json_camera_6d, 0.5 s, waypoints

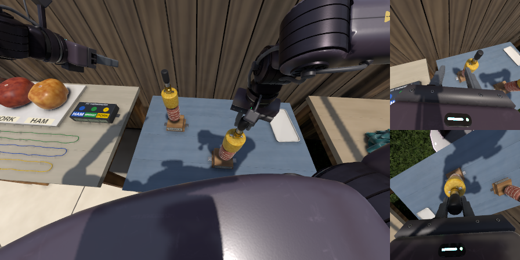R 160 -19 433, 0 51 86, -91 -35 21, 30. L -285 -225 423, 34 -25 91, 90 38 -23, 48. Base. Camera 741, 0 -51 -86
{"right": {"position": [0.160, -0.019, 0.433], "rotation": [-0.410, 0.785, -0.465, -0.912, -0.351, 0.212], "gripper": 0.030}, "left": {"position": [-0.285, -0.225, 0.423], "rotation": [0.291, -0.890, -0.352, 0.896, 0.382, -0.227], "gripper": 0.048}, "base": [0.000, 0.000, 0.000]}

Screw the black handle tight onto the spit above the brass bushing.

{"right": {"position": [0.161, -0.019, 0.433], "rotation": [-0.413, 0.783, -0.465, -0.911, -0.353, 0.215], "gripper": 0.022}, "left": {"position": [-0.285, -0.225, 0.423], "rotation": [0.294, -0.887, -0.356, 0.894, 0.387, -0.227], "gripper": 0.048}, "base": [0.000, 0.000, 0.000]}
